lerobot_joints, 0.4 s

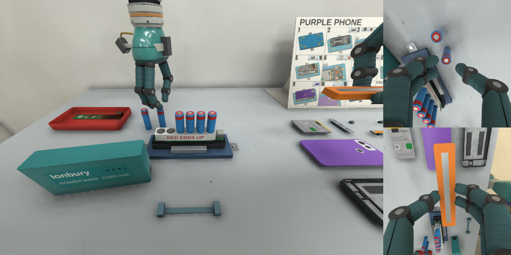R joints 96 89 -77 131 -83 79 63, 367 -263 170, -1 1 -100, -100 -2 1, 18, tips 0 -18 145, 12 18 146, -12 18 146. L joints 104 45 -90 93 -85 74 46, 492 80 92, -3 0 -100, 93 -37 -3, 26, tips 0 22 146, 12 -21 147, -12 -21 147. Torso joints 445. Base. Head 0 38. Camera 191 0 238, 79 0 -62, 0 -100 0
{"right_j1.pos": 95.8, "right_j2.pos": 88.9, "right_j3.pos": -77.5, "right_j4.pos": 131.2, "right_j5.pos": -83.1, "right_j6.pos": 79.0, "right_j7.pos": 62.7, "right_grip.pos": 15, "right_thumb_x.pos": 0.0, "right_thumb_y.pos": -17.9, "right_thumb_z.pos": 145.2, "right_index_x.pos": 11.5, "right_index_y.pos": 17.6, "right_index_z.pos": 145.6, "right_middle_x.pos": -11.5, "right_middle_y.pos": 17.6, "right_middle_z.pos": 145.6, "left_j1.pos": 103.5, "left_j2.pos": 45.4, "left_j3.pos": -89.9, "left_j4.pos": 92.9, "left_j5.pos": -85.2, "left_j6.pos": 73.9, "left_j7.pos": 46.4, "left_grip.pos": 20, "left_thumb_x.pos": 0.0, "left_thumb_y.pos": 21.8, "left_thumb_z.pos": 145.7, "left_index_x.pos": 11.5, "left_index_y.pos": -20.8, "left_index_z.pos": 147.2, "left_middle_x.pos": -11.5, "left_middle_y.pos": -21.1, "left_middle_z.pos": 146.8, "t1.pos": 445.2, "forward.pos": 0.0, "left.pos": 0.0, "turn_left.pos": 0.0, "pan.pos": -0.1, "tilt.pos": 38.1}

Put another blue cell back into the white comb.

{"right_j1.pos": 95.8, "right_j2.pos": 88.9, "right_j3.pos": -77.5, "right_j4.pos": 131.2, "right_j5.pos": -83.1, "right_j6.pos": 79.0, "right_j7.pos": 62.7, "right_grip.pos": 3, "right_thumb_x.pos": 0.0, "right_thumb_y.pos": 12.7, "right_thumb_z.pos": 128.4, "right_index_x.pos": 11.5, "right_index_y.pos": -5.5, "right_index_z.pos": 135.5, "right_middle_x.pos": -11.5, "right_middle_y.pos": -5.7, "right_middle_z.pos": 135.4, "left_j1.pos": 103.0, "left_j2.pos": 45.1, "left_j3.pos": -90.3, "left_j4.pos": 92.7, "left_j5.pos": -86.0, "left_j6.pos": 73.3, "left_j7.pos": 46.7, "left_grip.pos": 20, "left_thumb_x.pos": 0.0, "left_thumb_y.pos": 21.9, "left_thumb_z.pos": 145.7, "left_index_x.pos": 11.5, "left_index_y.pos": -20.0, "left_index_z.pos": 147.2, "left_middle_x.pos": -11.5, "left_middle_y.pos": -21.3, "left_middle_z.pos": 146.7, "t1.pos": 445.3, "forward.pos": -0.2, "left.pos": 0.0, "turn_left.pos": 0.0, "pan.pos": -0.1, "tilt.pos": 38.1}
